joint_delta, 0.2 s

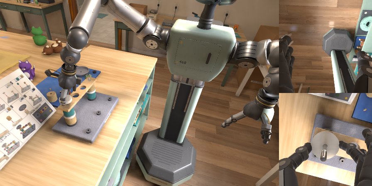R joints -23 131 5 105 -59 15 -79, 491 -542 1050, 11 -24 -96, -93 -38 -1, 50, tips 0 -36 145, 23 78 145, 0 32 146, -23 78 145. L joints 143 49 -127 129 -74 29 -107, 416 251 1092, 0 0 -100, 0 -100 0, 126, tips 0 76 145, 23 -74 147, 0 -74 147, -23 -74 147. Torso joints 746. Base. Camera 980 -34 1611, -75 -22 -63, -33 94 7

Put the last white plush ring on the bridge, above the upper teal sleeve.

R478489499504518476507485t500509499i500500500m500487498r500500500 L500501500501500500500500 B500500500
